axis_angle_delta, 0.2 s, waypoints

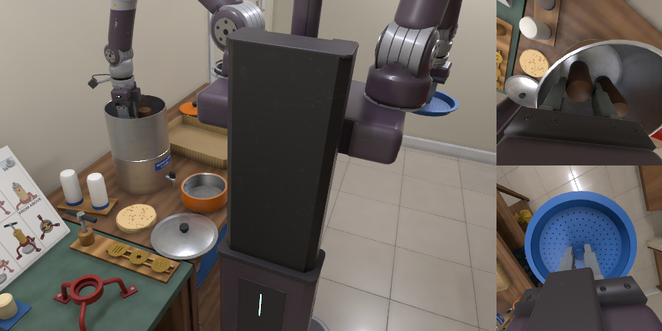R 462 -282 1122, 24 -5 -97, -22 -98 0, 21. L 99 578 1011, 1 1 -100, 95 31 1, 49. Base. Camera -798 -176 1579, 79 30 -54, 37 -93 3

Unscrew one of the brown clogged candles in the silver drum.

right position: 0.0 0.1 0.1; rotation: -0.12 0.28 0.95 0.1; gripper: 1.6
left position: 0.0 0.0 -0.5; rotation: 0.00 0.02 1.00 2.5; gripper: 3.9
base: 0.0 0.0 0.0
